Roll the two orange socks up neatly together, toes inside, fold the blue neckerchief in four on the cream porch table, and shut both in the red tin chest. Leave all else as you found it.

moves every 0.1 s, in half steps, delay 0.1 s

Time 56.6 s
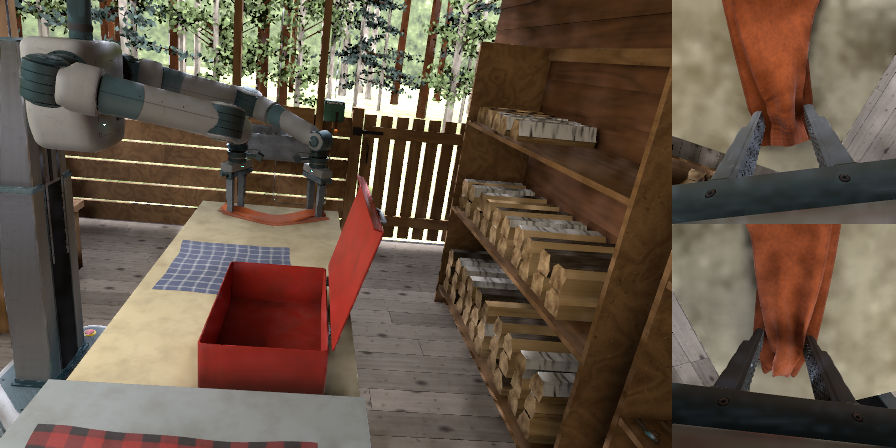C519 R423640674500600500459500409052e427550592 L493640681499600500447500584052e421549720

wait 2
R498482497 L497482499e502488499
R498470497502504499500 L496468500502494499503
R499464498500526500500 L493448507502470499500
R498470497500552500500 L489436512500442500504
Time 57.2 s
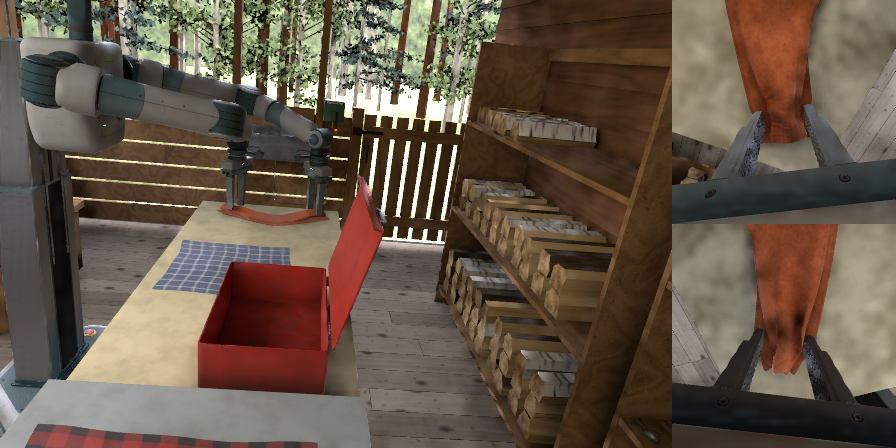C519 R423637674500600501458501409052e428549592 L493637681500600500445500583055e421547721

R497478499500572500500 L487432520500418500500
R497482499500582500503 L485434524500406500503e491464527
R499484498500586500500 L481440526500400500500e489466531
R498486497498588501500 L481442529500398500500e486466533
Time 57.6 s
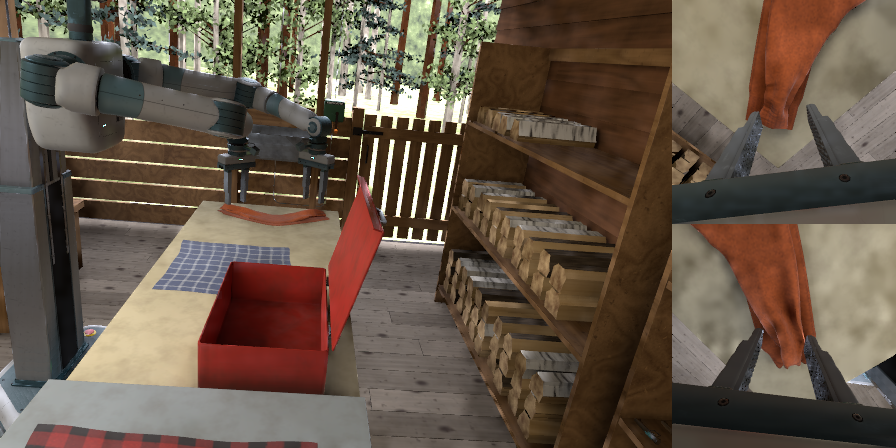C519 R423633674500600501426501432055e428547591 L492627685500600500414500552059e420541726

R498492497498588501500 L478446533500396500500e486474533
R499494498500588500500 L478446536500396500500e482474535
R499500498500588500500 L477448538499398503500e479478535
R498506497500588500500 L476452537498402501500e481476534
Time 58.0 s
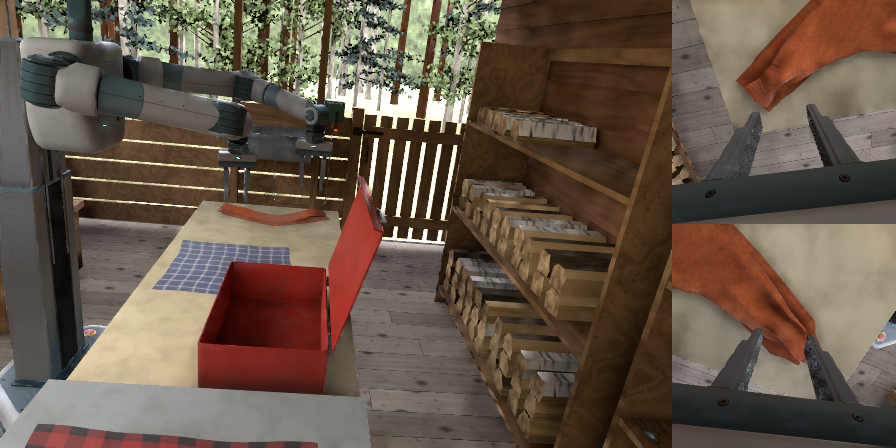C519 R423632674500600500403500476055e428547591 L488618690500600500400500495059e417536733

R498508497500586500500 L479462530500418500500
R498510497500584500500 L484474522500440500500
R499508498500568500500 L489484512501466502500
R499504498500550500500
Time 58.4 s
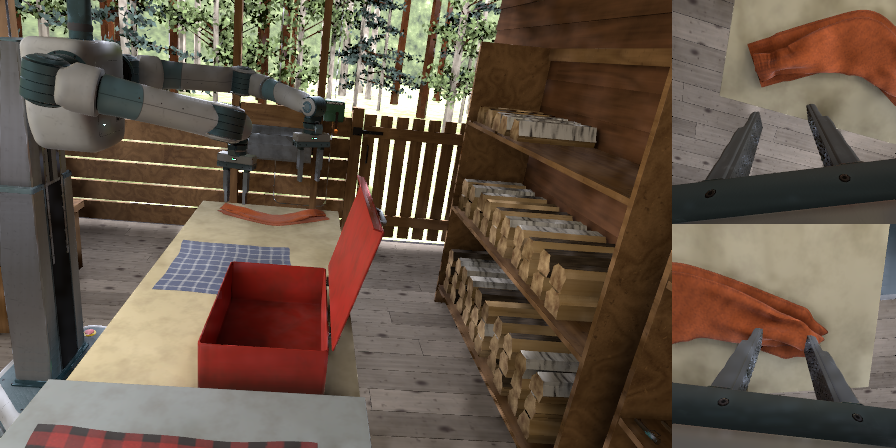C519 R423634674500600500403500524055e428550590 L486613695500600500412500453059e413532739

R497502499500528500500
hold
hold
hold
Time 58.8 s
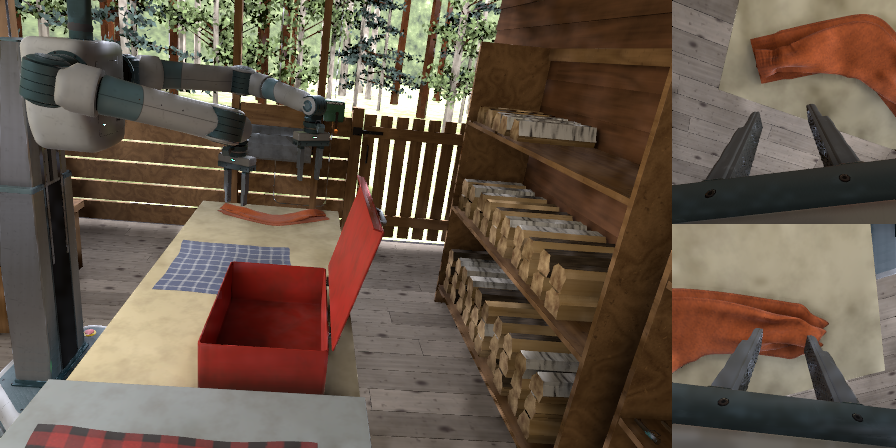C519 R423634674500600500408500540055e428551590 L485612696499600500414500450059e413531739

L499498498
hold
R499510498
R499532498
R499546498
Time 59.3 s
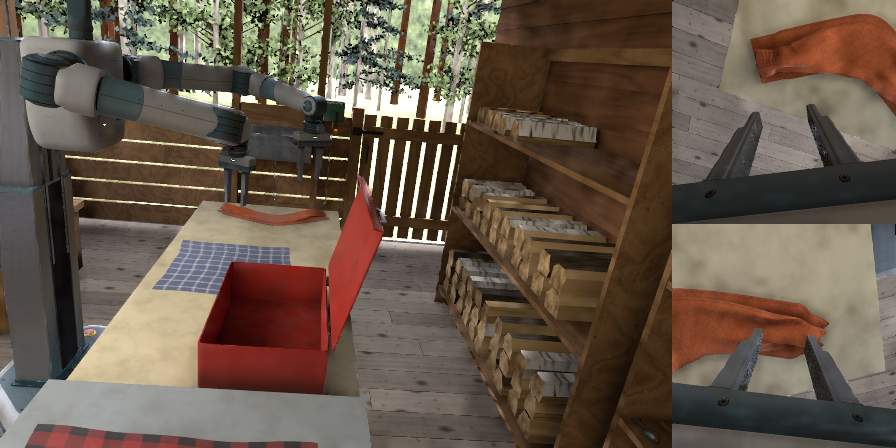C519 R423635674500600500408500540055e428551591 L485612696499600500413499450059e413531739

R498544497
R498530497500502500490
R499516498
R499506498500500500490
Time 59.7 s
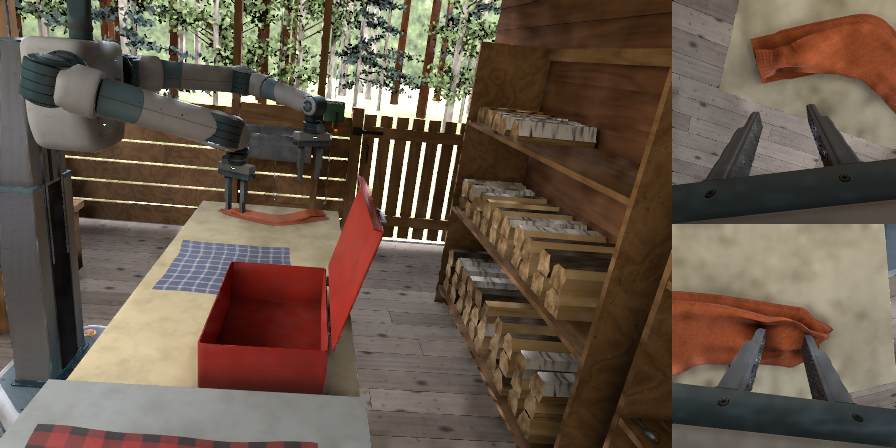C519 R423642674500600500409500541046e427555591 L485612696499600500413500450059e413531739

R501504497500500500490
R501504497499500498490
R501504497499500498490
R500504496499500498490
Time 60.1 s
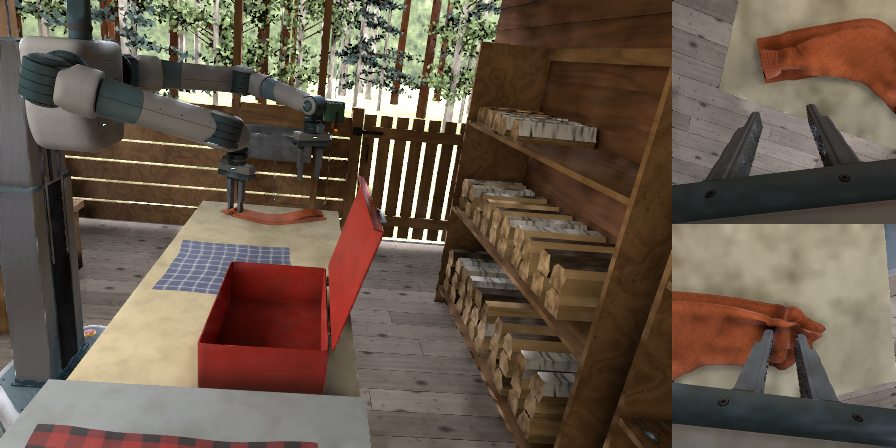C519 R423642675500600500409500541027e426556591 L485612696499600500413500450059e413531739

R500504496500500500490
R500504496500500500490
R500504496500500500491
R500504496499500498494
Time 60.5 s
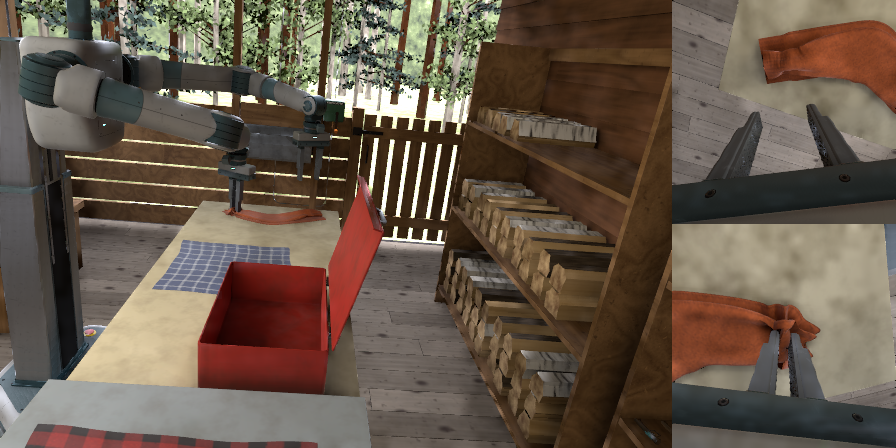C519 R423642674500600500409499541011e426556591 L485612696499600500413500450059e413531739

R500504496499500498494
hold
hold
hold
R500490496500496500500 L494510487494500499500
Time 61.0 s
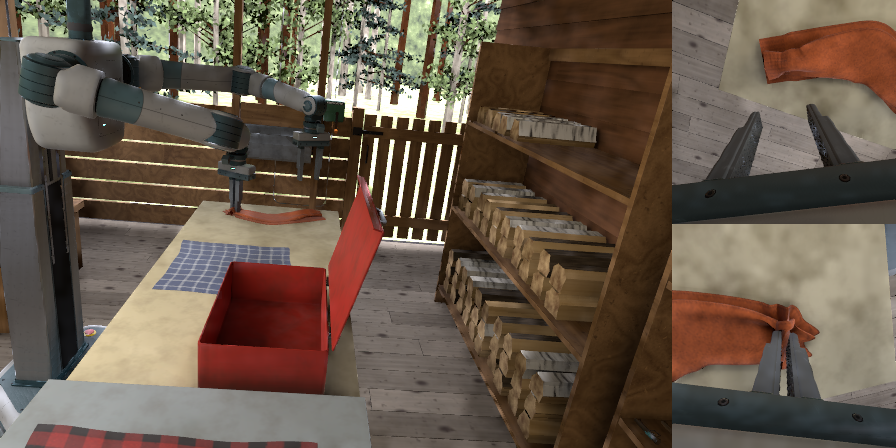C519 R423642674500600500409500541008e426556591 L485612696499600500413500450059e413531739

R503472493500490500500 L489526472488500496503
R509440487500478500500 L477556446473500491500
R516408480500466500500 L468578421458500487500
R524390468500458500500 L453592402443498482500
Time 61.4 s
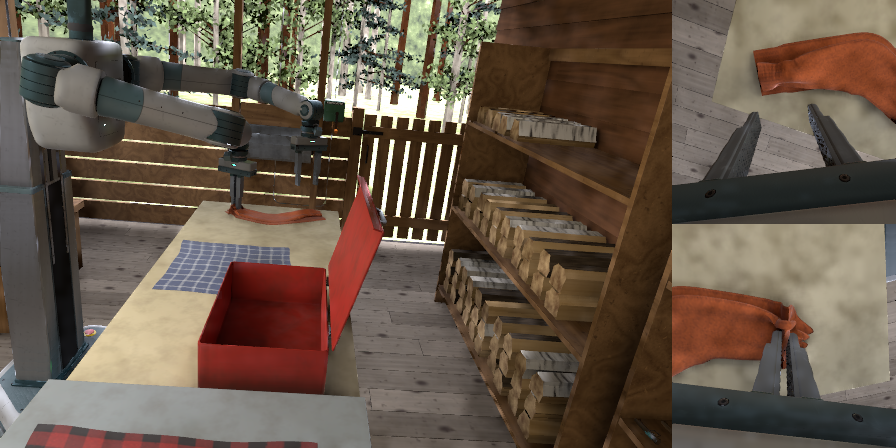C519 R424637673500600500406500534007e427553590 L484618691502600491413497450062e412535741

R532386458500454500500 L446588394429492474500e420602575
R540394451500456500500 L440556410420482464500
R543404449500456500500 L438520437413470454504
R547410444500456500500 L439466482417462444500
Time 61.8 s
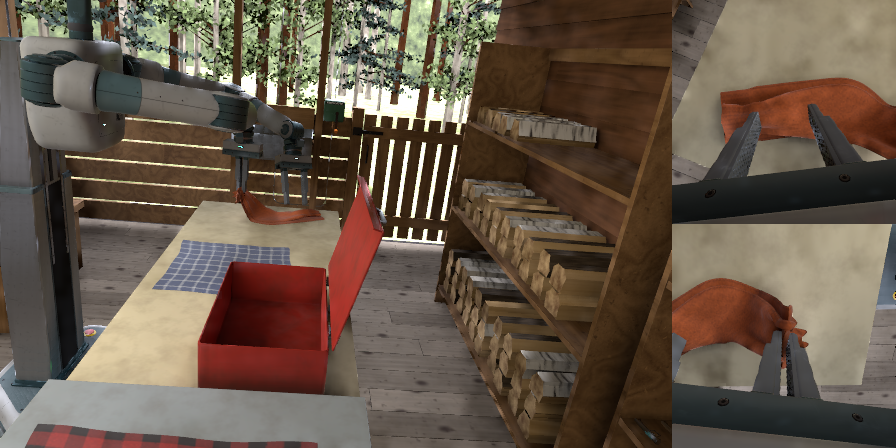C519 R430619667500600500400500510007e431541583 L476632675518588455415491448062e400550752

R553412438500456500500 L440422524425458439503
R546424442500462500500 L448402541442464447500
R536442453500472500500 L458412534462474460500
R528460466500478500500 L471430521476484473500e416518532
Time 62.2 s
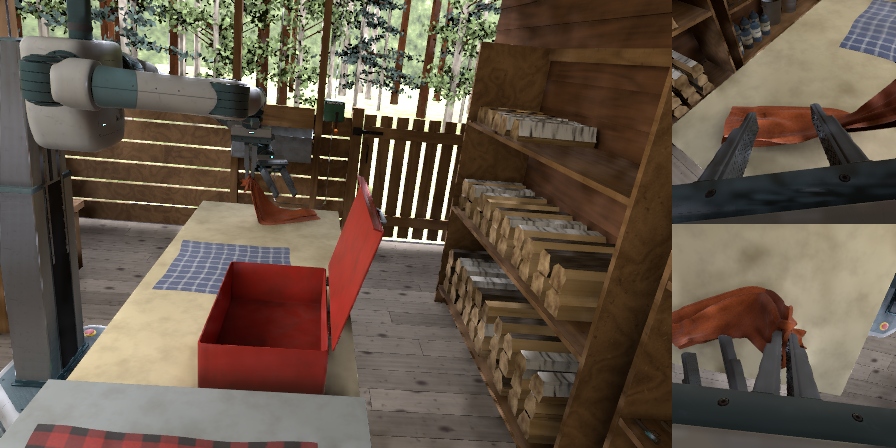C519 R438606658500600501401500486007e434532574 L467622678553555435425493434069e372558771

R524470470500484500500 L477446512483490480500e429534519
R522474474500484500500 L479452511486492483500e428552510
R518474476499486498500 L477452512488492481500e429556505
R520470473499484498500 L476446511487492480500e427558502
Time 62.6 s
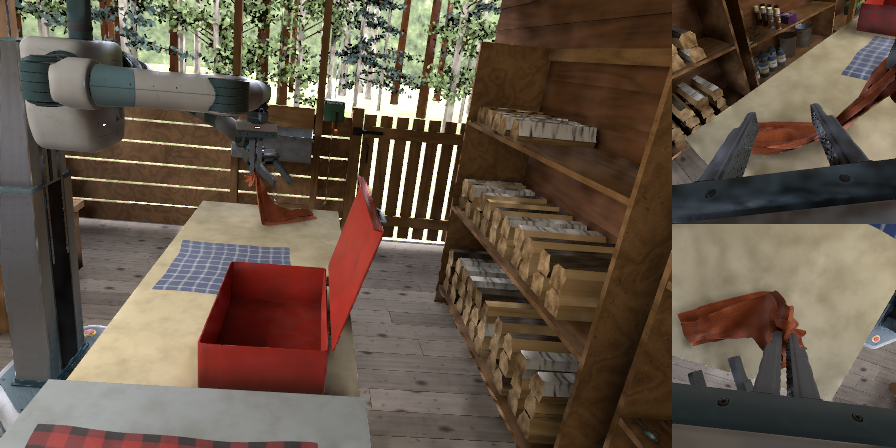C519 R442601654500600501403500476007e434529569 L463613681562542434429495430069e358562776

R524466468499480498500 L471438502484492479500e427560497
R530462462500478500500 L468428494483492478500e428564492
R532462458500476500500 L466424488482492476500e430564488
R541454450500472500500 L465424463476496477500e445578474
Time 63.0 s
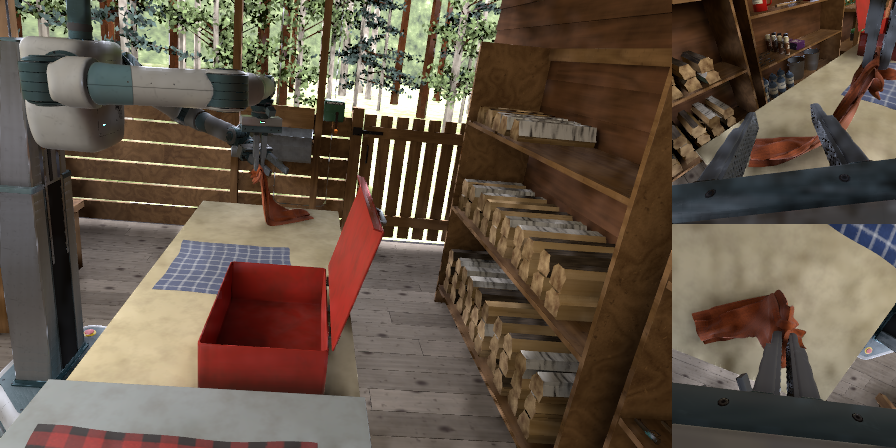C519 R447595649500600500406500466007e434526565 L459603681569529434432497427069e346571776

R553444438500464500500 L462430422468504480500e466604451
R554444437500464500500 L465444382463512486500e490628425
R544456446500470500500 L469460359464518492500e510640401
R528472466 L474474367470518498500e520618406
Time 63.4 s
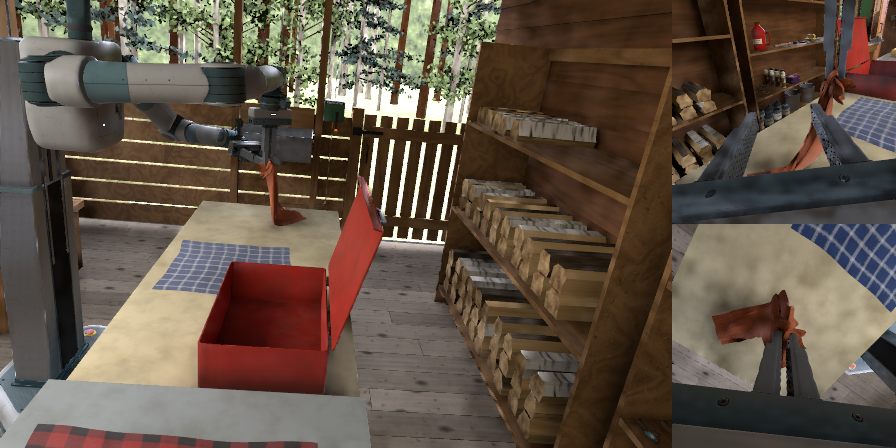C519 R455587639500600500414500449007e434522557 L453593669569510429429491430069e338587769

R513486482500490500500 L478484395478516500500e523580428
L484490434e521542458
L490494466496506500500e514518481
hold
